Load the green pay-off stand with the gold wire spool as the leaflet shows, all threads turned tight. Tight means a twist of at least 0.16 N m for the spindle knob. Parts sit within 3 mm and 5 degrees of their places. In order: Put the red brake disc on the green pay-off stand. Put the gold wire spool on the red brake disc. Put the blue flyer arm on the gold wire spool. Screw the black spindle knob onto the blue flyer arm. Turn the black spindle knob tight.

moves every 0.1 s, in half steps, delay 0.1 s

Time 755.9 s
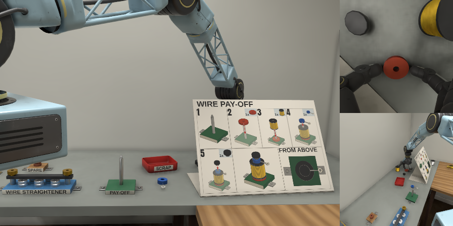C510 R559591534501600502544498590056t500460662i530625657m500538666r470623659e503455458

Rt500505496m500495494
R501520502t500504499m500499500
Ri500498502m500496500r500501499
Rt500504502i500494506m500494500r500497502
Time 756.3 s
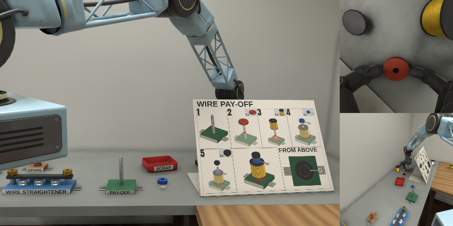C510 R560592535501600502544498590049t500462658i530625657m500534662r470622659e503456458

Rt500504501i500493506m500494499r500493506
R499512498t500504500i500492506m500494498r500492506
Rt500504500i500492506m500494498r500494504
Rt500504499i500492506r500495504
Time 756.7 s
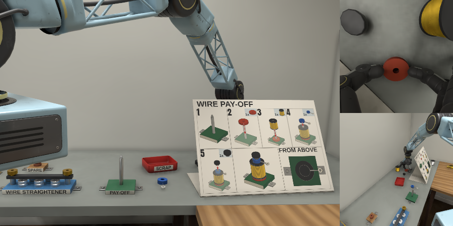C510 R560592535501600502544497590045t500464658i530617664m500532661r470614666e503456458

Rt500506498i500492505m500493496r500492505
Rt500504499i500492505m500495497
Ri500492505m500497498r500495503
Rt500503500i500493505m500498499
